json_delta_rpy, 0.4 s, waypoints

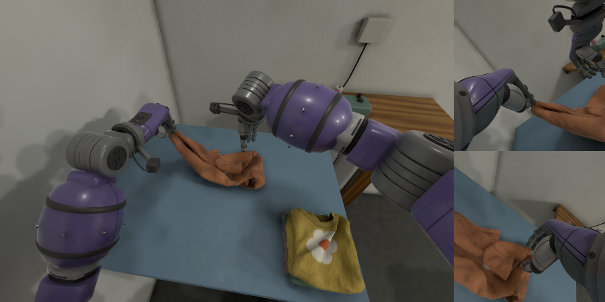R 580 18 111, -17 -2 -99, 99 1 -17, 35, tips 15 22 124, 21 72 126, 4 72 126, -13 72 121. L 530 215 182, 53 -6 -85, -84 11 -53, 0, tips 12 -49 121, 22 -46 124, 3 -49 126, -13 -47 122. Base. Head 8 48. Camera 152 11 544, 66 9 -74, 14 -99 0

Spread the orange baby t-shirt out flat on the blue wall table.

{"right": {"position": {"x": 1.6, "y": 16.9, "z": -31.1}, "rotation": {"roll": -1.4, "pitch": 3.3, "yaw": -0.3}, "thumb": {"thumb_x": -0.2, "thumb_y": 0.5, "thumb_z": 0.5}, "index": {"index_x": 0.1, "index_y": 0.7, "index_z": 0.4}, "middle": {"middle_x": 0.0, "middle_y": 0.1, "middle_z": 0.2}}, "left": {"position": {"x": 0.0, "y": 0.1, "z": 0.0}, "thumb": {"thumb_x": 9.4, "thumb_y": -33.6, "thumb_z": -22.7}, "index": {"index_x": -3.7, "index_y": 22.9, "index_z": -13.6}, "middle": {"middle_x": 3.0, "middle_y": 15.3, "middle_z": -8.7}, "ring": {"ring_x": 0.0, "ring_y": 0.1, "ring_z": 0.0}}}
